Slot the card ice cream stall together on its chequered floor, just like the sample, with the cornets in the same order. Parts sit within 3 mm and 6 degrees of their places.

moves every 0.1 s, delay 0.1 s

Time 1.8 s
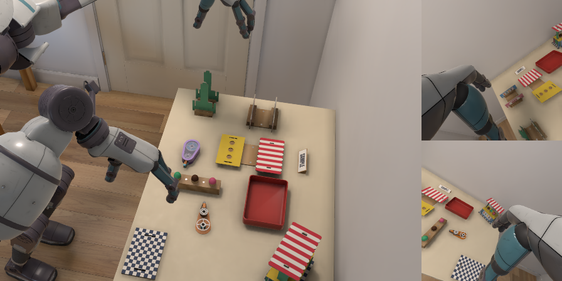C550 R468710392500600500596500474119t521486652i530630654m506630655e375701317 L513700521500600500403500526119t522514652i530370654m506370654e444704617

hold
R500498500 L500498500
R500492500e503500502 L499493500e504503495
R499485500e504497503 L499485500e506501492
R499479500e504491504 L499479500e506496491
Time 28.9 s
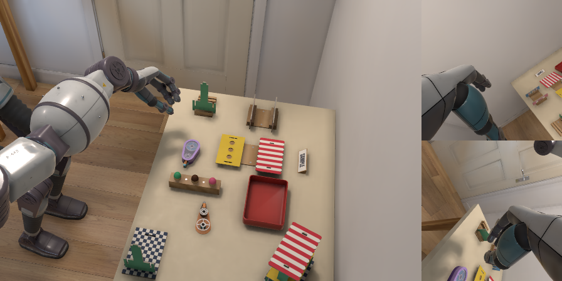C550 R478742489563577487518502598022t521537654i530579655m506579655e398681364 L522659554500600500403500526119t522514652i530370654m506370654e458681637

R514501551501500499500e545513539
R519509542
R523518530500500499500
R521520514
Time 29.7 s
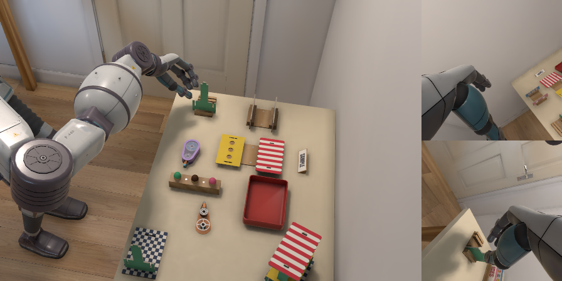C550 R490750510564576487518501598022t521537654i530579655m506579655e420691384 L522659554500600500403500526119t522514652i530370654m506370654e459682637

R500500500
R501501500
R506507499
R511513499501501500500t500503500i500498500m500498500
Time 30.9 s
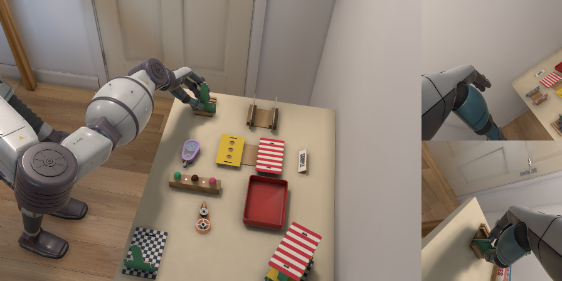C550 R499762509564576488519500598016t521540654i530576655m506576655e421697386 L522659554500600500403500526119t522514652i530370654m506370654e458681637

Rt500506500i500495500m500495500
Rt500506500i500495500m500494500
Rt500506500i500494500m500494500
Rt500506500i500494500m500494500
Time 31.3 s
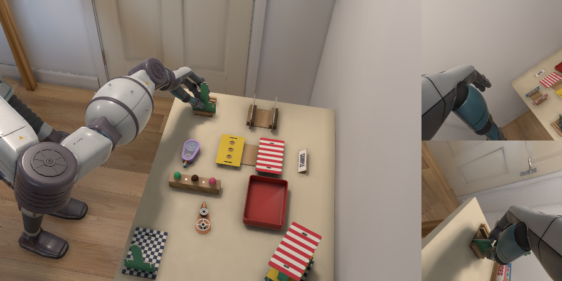C550 R499762509564576488519500598005t521546654i530571655m506571655e421697386 L522659554500600500403500526119t522514652i530370654m506370654e458681637

Rt500505500i500494500m500494500
Rt500503498i500499499m500499499
Rt501507497i500497498m500499498
Rt501508497
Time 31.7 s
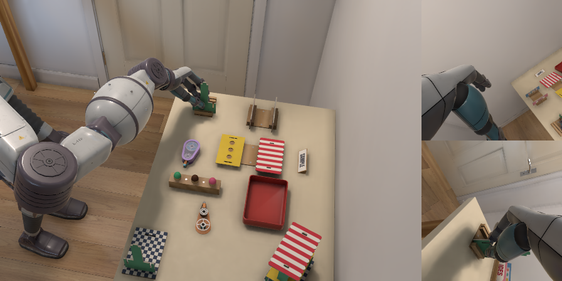C550 R499762509564576488519500598000t521547654i530568655m506567655e421697386 L522659554500600500403500526119t522514652i530370654m506370654e458681637

Ri500496499m500497499
R500500500
hold
hold
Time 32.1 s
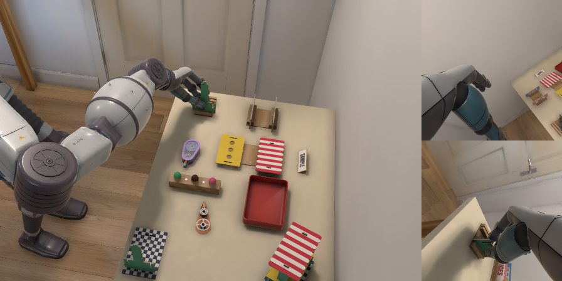C550 R499762509564576488519500598000t521548653i530568655m505568655e421697386 L522659554500600500403500526119t522514652i530370654m506370654e458681637

R500498500
R500494500
R500489500
R500483500
R500475499
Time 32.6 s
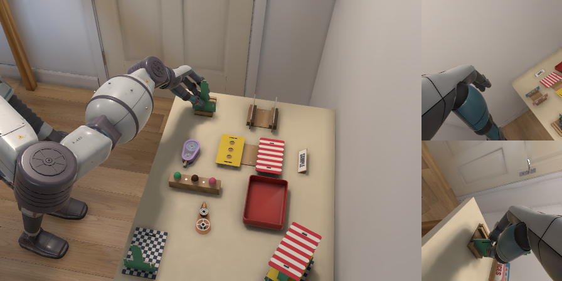C550 R499759509564576488519500598000t522548653i530568655m505568655e421695386 L522659554500600500403500526119t522514652i530370654m506370654e458681637

R499468496
R496462486498500501500e498465488
R492462474497500502500e491458482
R489472461495500502500e481461474
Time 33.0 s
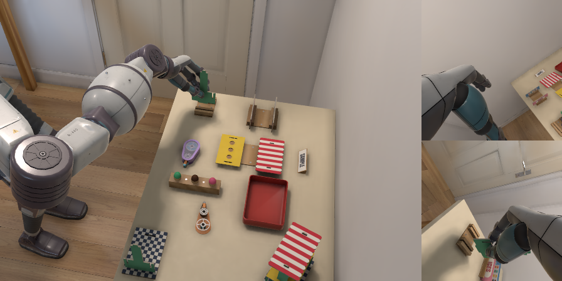C550 R499749508564576488519500598000t522548653i530568655m505568655e421686383 L523659554500600500403500526119t522514652i530370654m506370654e458682637

R486486452494500503500e473469471
R484497447493500504500e468476470
R485499446494500504500e466478472
R484502447493500504500e465481473
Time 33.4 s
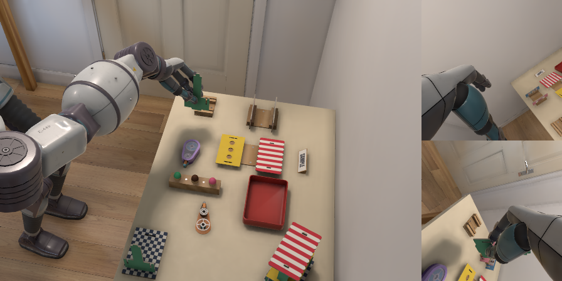C550 R493739489561577482518509598000t522548653i530568655m505568655e411673372 L522659554500600500403500526119t522514652i530370654m506370654e458681637

R484502447493500503500e464482475
R484501446493500503500e462482476
R484502445493500504500e461483477
R484501446493500504500e461487480
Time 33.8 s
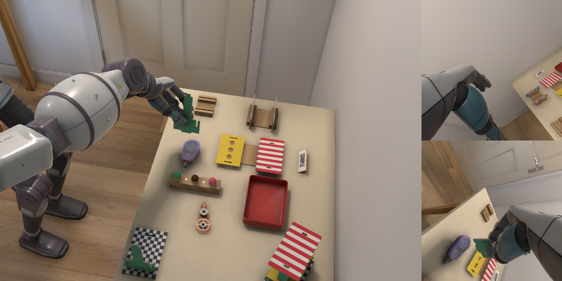C550 R486740467558577475517518597000t522548653i530568655m505568655e395666361 L522659554500600500403500526119t522514652i530370654m506370654e458682637

R484502446493500504500e461489482
R484502446493500503500e460490483
R484503446492500503500
R484501446492500503500
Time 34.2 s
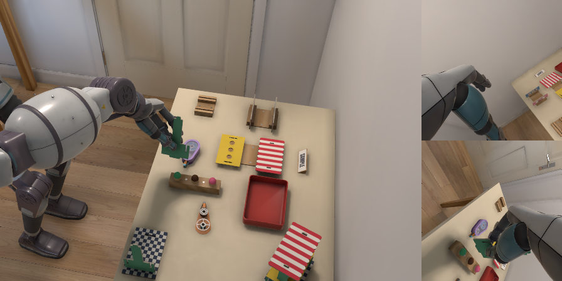C550 R479740445555577469515528595000t522548653i530568655m505568655e379661353 L522659554500600500403500526119t522514652i530370654m506370654e458682637

R485500446493500504500
R484503446493501504500e461497489
R485503447493501503500e464498492
R485510449493500503500e466502493
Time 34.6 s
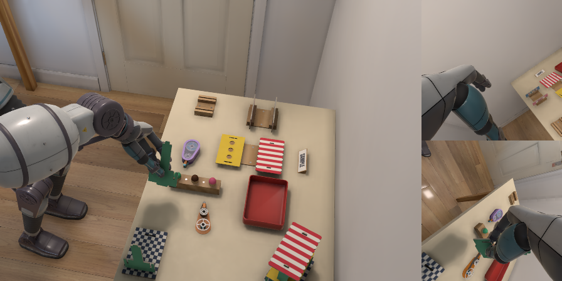C550 R472741423552576462514537592000t522548653i530568655m505568655e362660348 L522659554500600500403500526119t522514652i530370654m506370654e459682637

R486519453494500503500e472505495
R489531464495500503500
R494538477
R497535490
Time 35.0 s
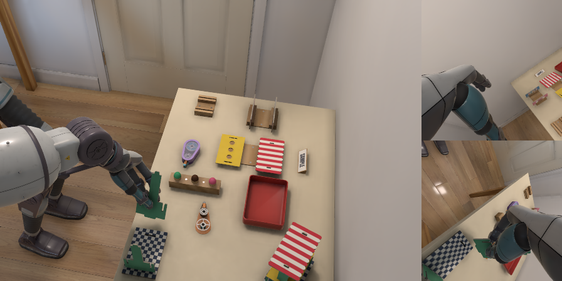C550 R466748404550575456512545589000t522548653i530568655m505568655e350662346 L522659554500600500403500526119t522514652i530370654m506370654e459682637

R499525497
R500512501499500500500
hold
hold
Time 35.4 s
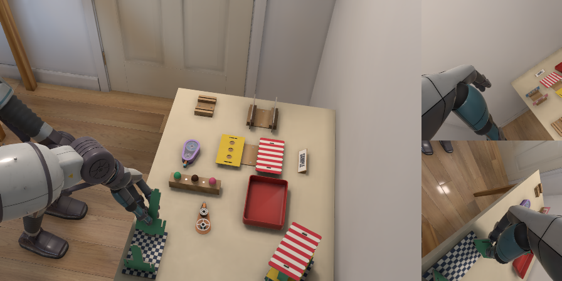C550 R466759401549574455511546588000t522548653i530568655m505568655e351666346 L523659554500600500403500526119t522514652i530370654m506370654e459682637

hold
R499505499502497501500
R499509499504495502500
R500508499504496502500
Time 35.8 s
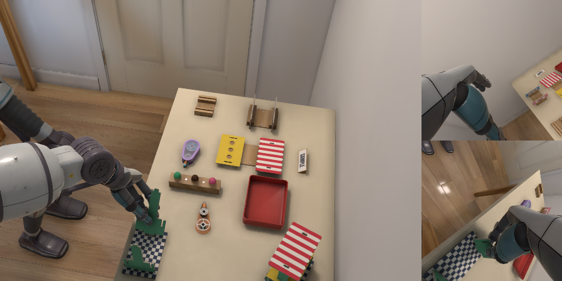C550 R466759401549575456510546588000t522548653i530568655m505568655e351666346 L522659554500600500403500526119t522514652i530370654m506370654e459682637

R501504499
R501502501
R501502501
R501500500503501499500
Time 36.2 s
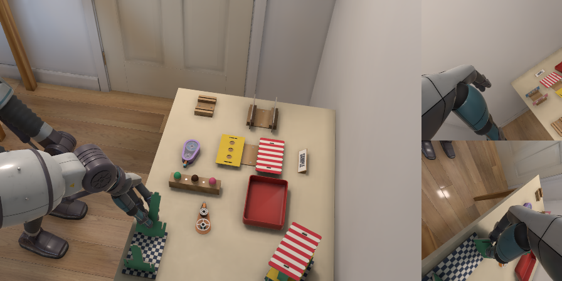C550 R466762401550577460506543590000t522548653i530568655m505568655e351666346 L522659554500600500403500526119t522514652i530370654m506370654e459682637

R501499497506501499500
R500499495510501498500
R499499494512501497500e482500498
R498500493513501495500
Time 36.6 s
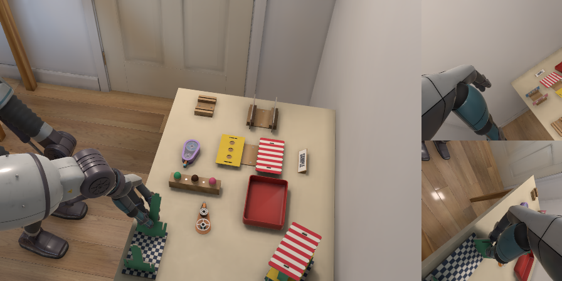C550 R466762401550579466507536593000t522548653i530568655m505568655e349667345 L522659554500600500403500526119t522514652i530370654m506370654e459682637

R498500493513501494500
R496502493513501494500
R496502492513501493500
R495503492513500493500
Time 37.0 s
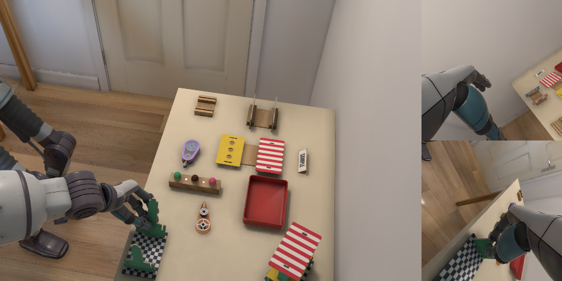C550 R465762399556580479511517598000t522548653i530568655m505568655e340669345 L522659554500600500403500526119t522514652i530370654m506370654e458682637

R496503494511500493500
R497502495509500494500t500506498
R498502497506500496500
R499501498
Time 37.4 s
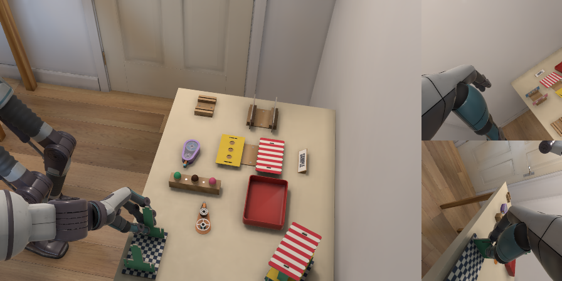C550 R464763396563577492512501599000t522548653i530568655m505567655e332672345 L522659554500600500403500526119t522514652i530370654m506370654e458682637

hold
hold
R500501500500499500500
R501501500t500505499i500497499
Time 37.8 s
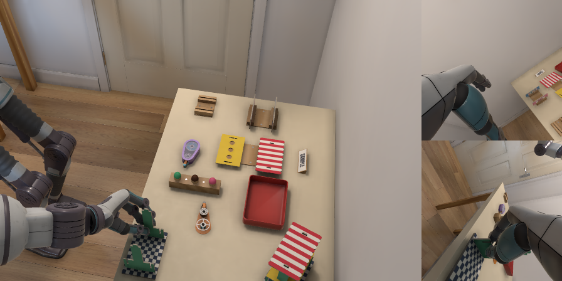C550 R464763396564577493512498599000t521548653i530568655m505567655e331673345 L522659554500600500403500526119t522514652i530370654m506370654e458682637

R501501500501499500500t500502500i500499500m500499500
Rt500499500i500501500m500501500
hold
Ri500501500m500501500
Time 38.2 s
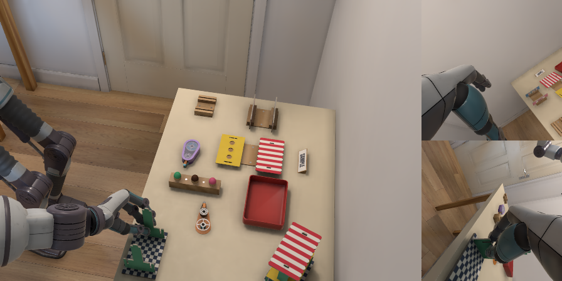C550 R464763396564577495511497599000t521548654i530568655m505568655e331673345 L522659554500600500403500526119t522514652i530370654m506370654e458682637

Rt500499500i500501500m500502500
Rt500497500i500503500m500503500
Rt500493500i500506500m500507500
Rt500491500i500509500m500509500
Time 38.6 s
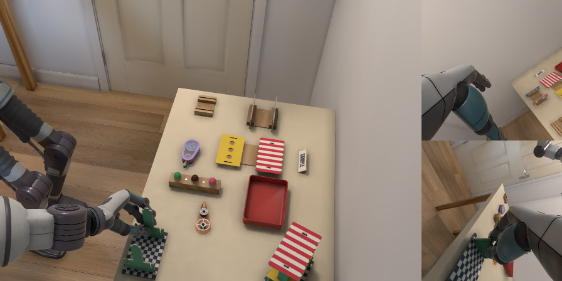C550 R464763396564577495511497599004t521546654i530570655m505570655e331673345 L522659554500600500403500526119t522514652i530370654m506370654e458682637

hold
hold
hold
hold
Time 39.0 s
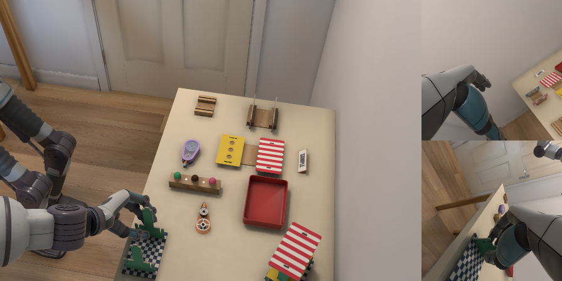C550 R464763396564577495511497599021t521537654i530578655m505579655e331673345 L522659554500600500403500526119t522514652i530370654m506370654e458682637

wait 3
R493492500
R486483501
R479470506500502500500
R479463513501504501500
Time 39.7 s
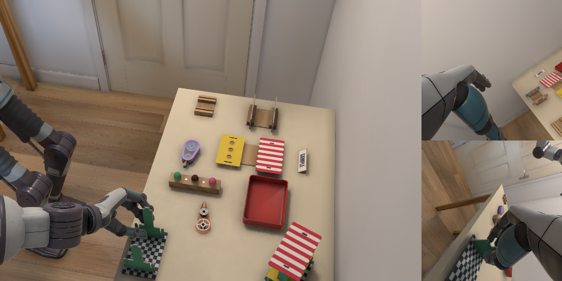C550 R461760396564577495511497599022t521537653i530579655m505579655e328672345 L523659554500600500403500526119t522514652i530370654m506370654e459682637

R495469523503508503500
R515482530505511504500
R527491533506513505500e536495497
R530495531505513504500
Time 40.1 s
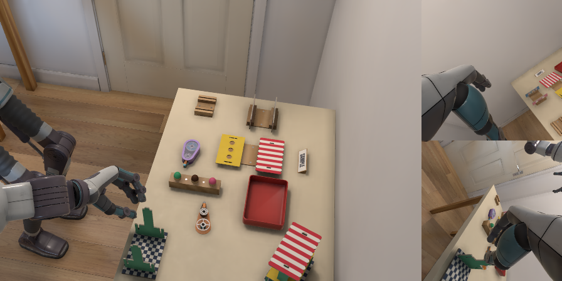C550 R459748404561579491522495597022t521537653i530579655m505579655e324670345 L522659554500600500403500526119t522514652i530370654m506370654e458681637

R529495530505512503500
R527497530505511503500e540505501
R528497530505512504500e541513503
R531498531506513504500e542520505
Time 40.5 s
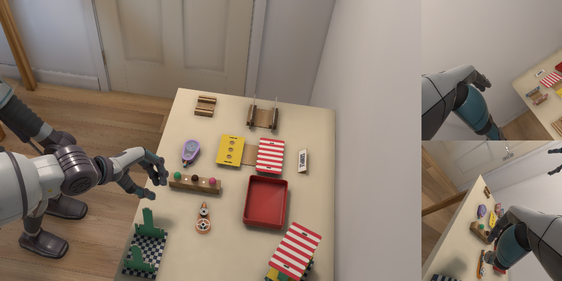C550 R471746416554583486539490592022t521537653i530579655m505579655e340669345 L523659554500600500403500526119t522514652i530370654m506370654e459682637

R536497535506515504500e548519507
R539498538506516504500
R542496541506517504500
R542496541506518504500
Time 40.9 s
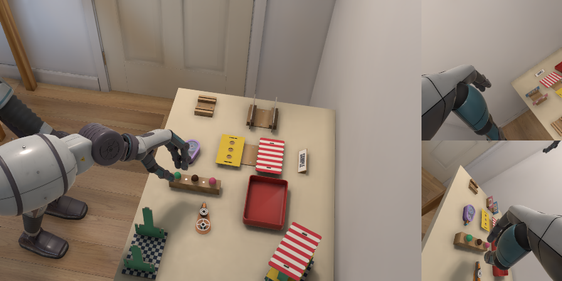C550 R484745430546587483557486581022t521537653i530579655m505579655e360676348 L522659554500600500403500526119t522514652i530370654m506370654e459682637

R542496541506518505500e562519524
R542497541507517505500e561516528
R543497540507517504500e560515532
R542498540506517504500e558514535
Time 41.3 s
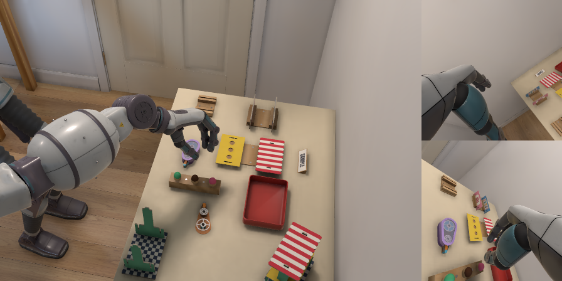C550 R501744447535592482576484563022t521537653i530579655m505579655e386683357 L522659554500600500403500526119t522514652i530370654m506370654e459681637

R542497541506517505500
R542497541506517505500
R541498541506518505500
R541498540506518505500e549508548
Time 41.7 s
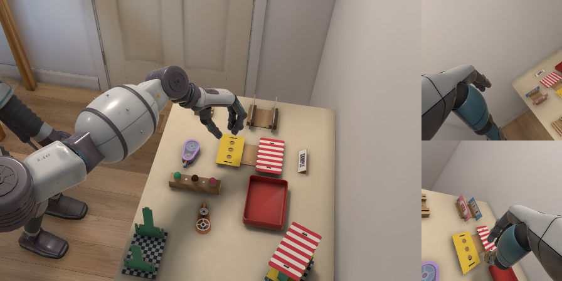C550 R518742463524596484590485541022t521537653i530579655m505579655e409689373 L522659554500600500403500526119t522514652i530370654m506370654e459682637

R541498540506517505500e546505550
R542498540506517505500e544503553
R541499541506517505500e541504556
R541498541506517504500e538502558
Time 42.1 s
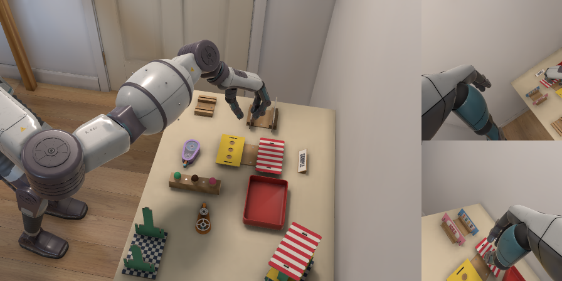C550 R535741480513598488598489517022t521537653i530579655m505579655e428691393 L522659554500600500403500526119t522514652i530370654m506370654e459681637

R541499541506517504500e534501561
R540502539506517505500e531501563
R534514533505514504500e523505557
R526528526504511503500e514512546
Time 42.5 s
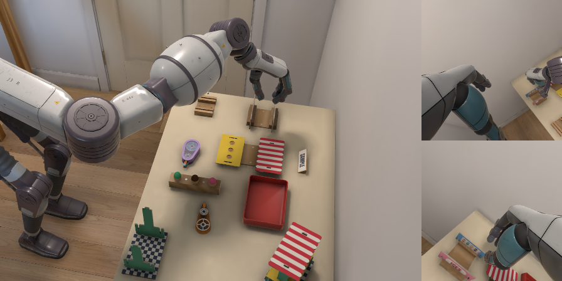C550 R552740496504600495600496492022t521537653i530579655m505579655e443691418 L522659554500600500403500526119t522514652i530370654m506370654e459681637

R515531514503507501500e506513528
R505527505
R501515499
hold
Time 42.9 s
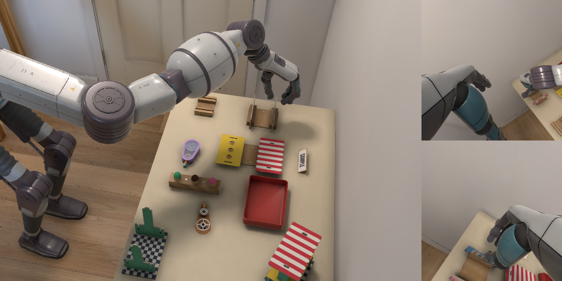C550 R559750504500600499598500481022t521537653i530579655m505579655e446695431 L523660554500600500403500526119t522514652i530370654m506370654e458681637

hold
hold
hold
hold
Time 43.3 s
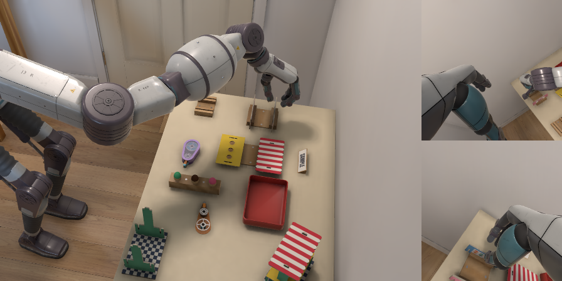C550 R559752504501600499598499481022t521537653i530579655m505579655e446696431 L522659554500600500403500526119t522514652i530370654m506370654e458681637

R499507500
R498514501t500503500i500497500m501497500
R498522501t501504499i500497499m501498499
R500524501t501508498i500495499m500497499
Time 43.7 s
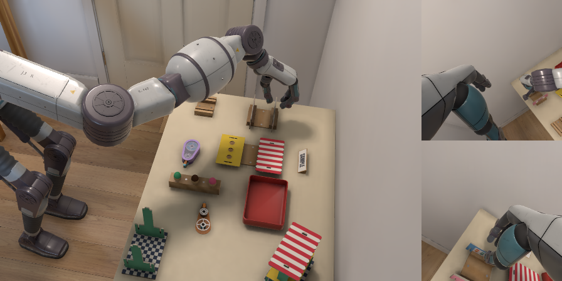C550 R558755504500600499598499481021t521537654i530579655m505578655e446698432 L522659554500600500403500526119t522514652i530370654m506370654e458681637

R500522501t500501500i500499500m500499500
R500516500
hold
R500502500
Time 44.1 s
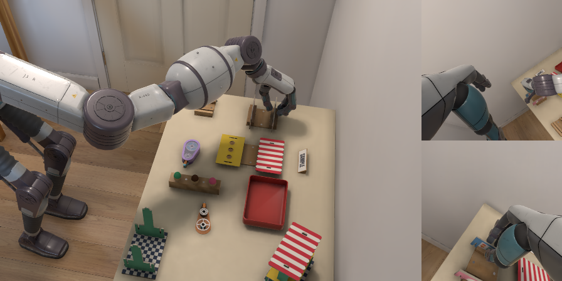C550 R558764504500600499598500481015t521541653i530575655m506576654e445702433 L523659554500600500403500526119t522514652i530370654m506370654e458681637

hold
Rt500503500i500496500m500496500
Rt500505500i500495500m500495500
Rt500505500i500494500m500495500
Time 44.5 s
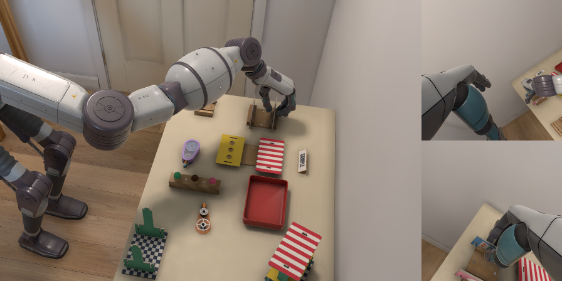C550 R558764504501600499598499481014t521541653i530575655m506575655e445703433 L522659554500600500403500526119t522514652i530370654m506370654e458681637

Rt500505500i500494500m500495500
Rt500505500i500494500m500495500
Rt500505500i500495500m500495500
Rt500501499i500498499m500500499
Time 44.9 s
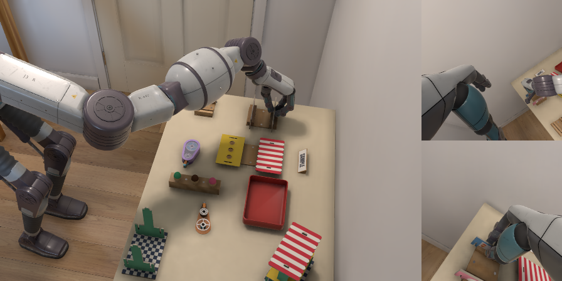C550 R558764504501600499598499481001t521547654i530568655m506568655e445703433 L522659554500600500403500526119t522514652i530370654m506370654e458681637

Rt500505498i500496498m500499499
Rt501506498
Rt501507498i499495498m500498499
hold
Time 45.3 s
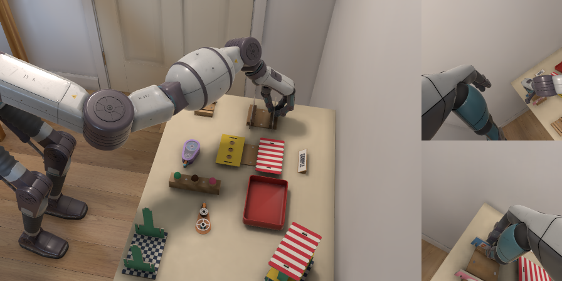C550 R558764504501600499598499481000t522547653i530567655m506568655e445703433 L522659554500600500403500526119t522514652i530370654m506370654e458681637

R500498500t500506498
R500496500
R500491500e503492498
R500486500
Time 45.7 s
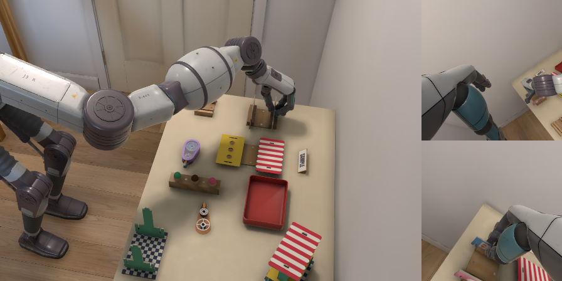C550 R558763504501600499598499481000t521548653i529567655m506568654e445702433 L522659554500600500403500526119t522514652i530370654m506370654e458681637

R500478500
R499472500
R498463496
R494455492e502477486
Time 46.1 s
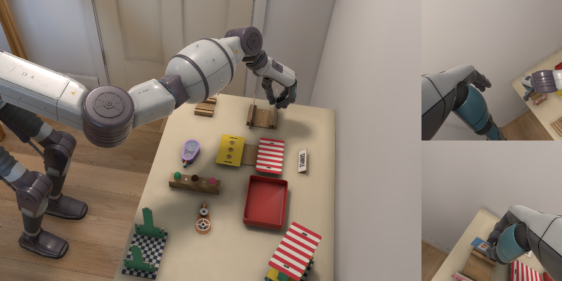C550 R558754504501600499598499481000t521548653i529567655m506568654e446698431 L522659554500600500403500526119t522514652i530370654m506370654e459682637

R489453483499500501500e498476477
R482458474e492480468
R475469465e486488459
R471479459e480493453
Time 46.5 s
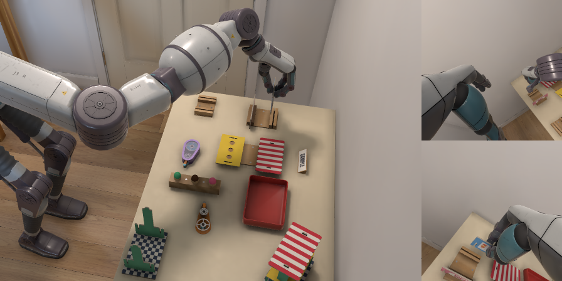C550 R554738498501600499598499481000t521548653i529567655m506568654e445690423 L522659554500600500403500526119t522514652i530370654m506370654e458682637

R469490456e476499452
R469495454e473500452
R468498454e471501454
R468498454e469502456
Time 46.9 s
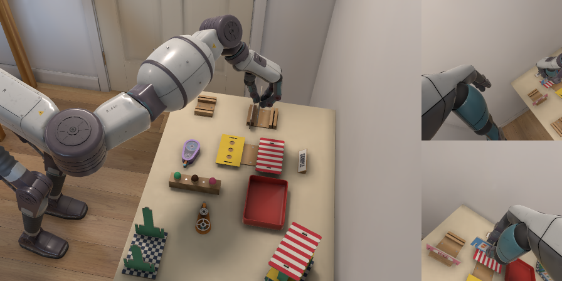C550 R542731481501600499598498481000t521548653i529567655m506568654e435688403 L522659554500600500403500526119t522514652i530370654m506370654e458682637

R468497455e467500457
R467498454e465499458
R468498454e463498460
R468497454e461497462
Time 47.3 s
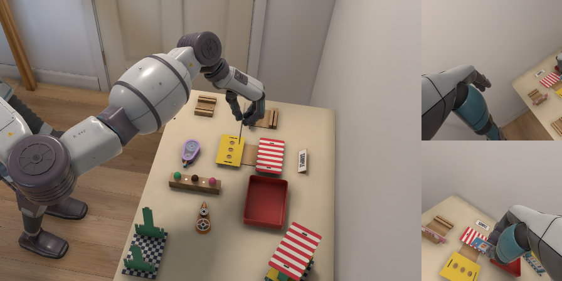C550 R527730460501600499598499481000t521548653i529567655m506568654e422688385 L522659554500600500403500526119t522514652i530370654m506370654e459682637

R468498454501500502500e460497464
R468498454e458496465
R468498455e457496467
R468497455e455494469
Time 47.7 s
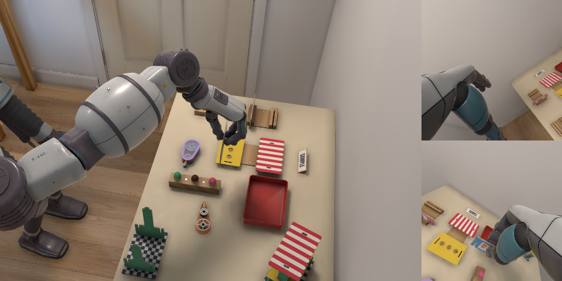C550 R514728441500600499598500481000t521548653i529567655m506568654e406687370 L522659554500600500403500526119t522514652i530370654m506370654e458682637

R468498455e454494471
R468497454e453494474
R468498455e452493476
R468497455e450491478
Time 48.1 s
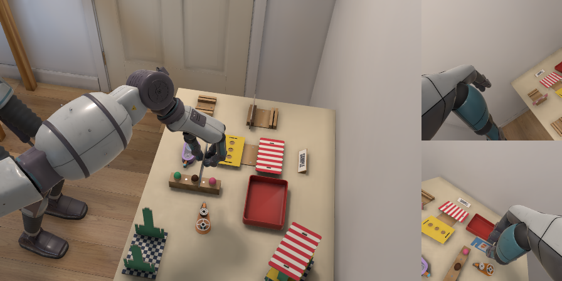C550 R500727423500600499598500481000t521548653i529567655m506568654e387685358 L522659554500600500403500526119t522514652i530370654m506370654e458682637

R468497455e451490481
R468497455e450490483
R468497455e449489485
R468497455
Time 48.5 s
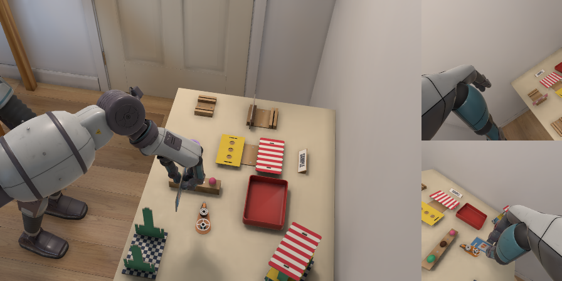C550 R487726405500600499598500481000t521548653i529567655m506568654e366681350 L522659554500600500403500526119t522514652i530370654m506370654e458682637

R469498457
R471503460
R478508469
R488513482
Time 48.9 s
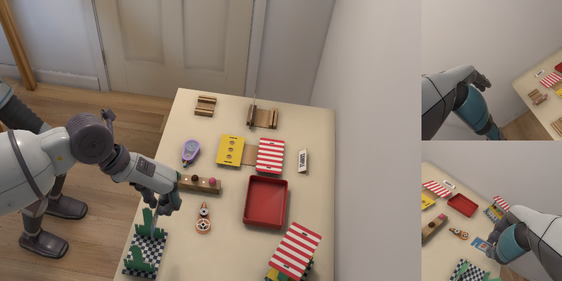C550 R474726387500600499598500481000t521548653i529567655m506568654e346677346 L522659554500600500403500526119t522514652i530370654m506370654e459682637

R496514494
hold
R501502500
hold
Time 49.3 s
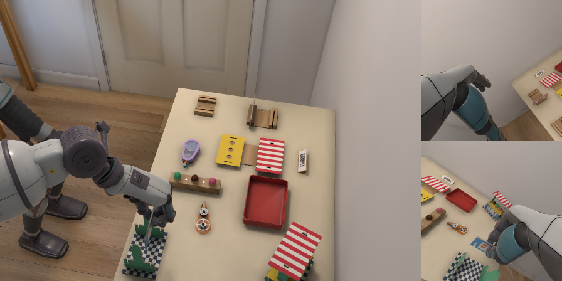C550 R472730385499600500598501481000t521548653i529567655m506568654e340677345 L523659554500600500403500526119t522514652i530370654m506370654e459682637

hold
R500510501
R500521502499501499500
R500535502499501498500
